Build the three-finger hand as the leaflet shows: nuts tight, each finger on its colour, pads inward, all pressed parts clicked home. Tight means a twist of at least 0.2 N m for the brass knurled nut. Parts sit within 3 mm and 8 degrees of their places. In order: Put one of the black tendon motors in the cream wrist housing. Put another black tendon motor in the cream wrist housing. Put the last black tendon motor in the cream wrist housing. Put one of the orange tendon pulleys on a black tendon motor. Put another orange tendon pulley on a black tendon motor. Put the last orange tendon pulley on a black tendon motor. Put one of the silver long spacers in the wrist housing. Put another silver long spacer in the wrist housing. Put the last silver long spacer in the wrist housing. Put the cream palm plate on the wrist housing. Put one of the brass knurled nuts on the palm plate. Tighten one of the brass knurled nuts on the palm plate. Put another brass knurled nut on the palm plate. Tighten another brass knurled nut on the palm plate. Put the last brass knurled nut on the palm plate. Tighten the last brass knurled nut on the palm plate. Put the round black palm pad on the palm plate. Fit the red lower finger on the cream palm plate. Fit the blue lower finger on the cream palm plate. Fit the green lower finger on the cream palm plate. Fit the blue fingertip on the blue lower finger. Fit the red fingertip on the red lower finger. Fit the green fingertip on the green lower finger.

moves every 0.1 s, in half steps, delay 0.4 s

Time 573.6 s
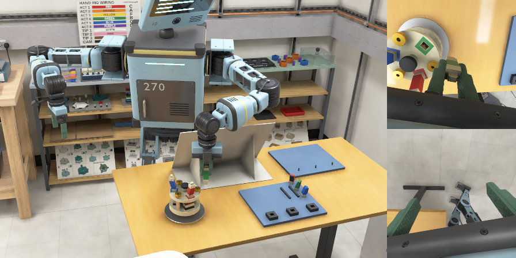C527 R365716663499600501445499584110e329656730 L513729608500600501598500481020e577661651

L487512501500516500500
hold
hold
hold
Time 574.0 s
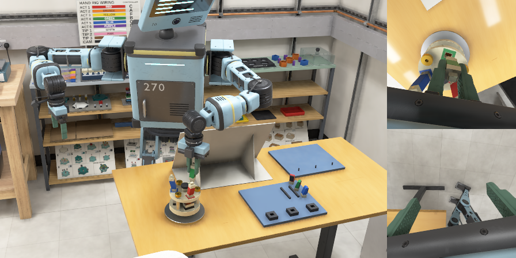C527 R365716663499600501445499584110e329656730 L504730609500600501587501450020e570661648

L502502501
L502506501
L502510501
L500512500
L500512500
L500510500
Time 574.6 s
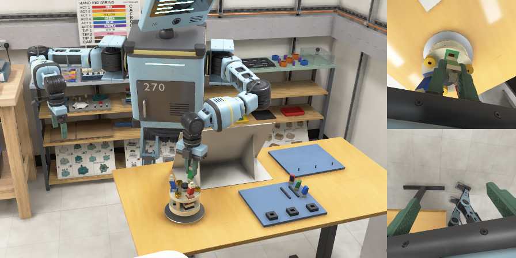C527 R365716663499600501445499584110e329656730 L504731609500600501585501448020e570662648

L500510500
L500510500
L500510500
L500510500
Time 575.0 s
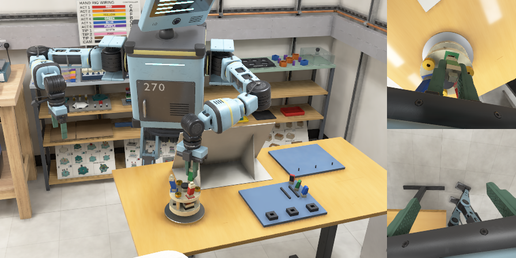C527 R365716663499600501445499584110e329656730 L504733609500600501585501448020e569663648

L500510500
L500510500
L500514500
L500518500
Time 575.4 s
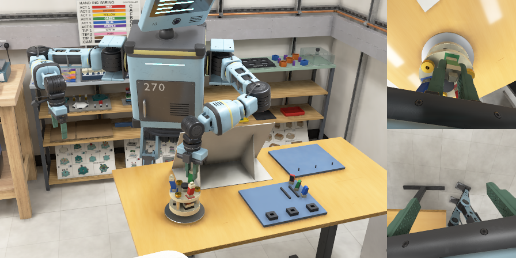C527 R365716663499600501445499584110e329656730 L504736609500600501585501448020e569664648

L500518500500500500500
L501500498
hold
hold
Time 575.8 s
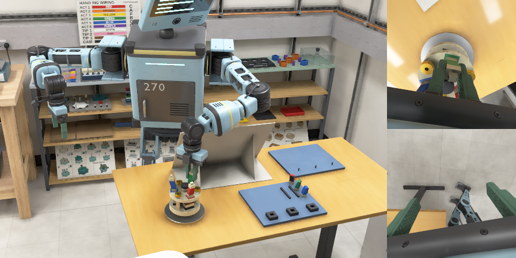C527 R365716664499600501445499584110e329656730 L504736609500600501585500448020e569664648

hold
hold
hold
L498502499500500500515
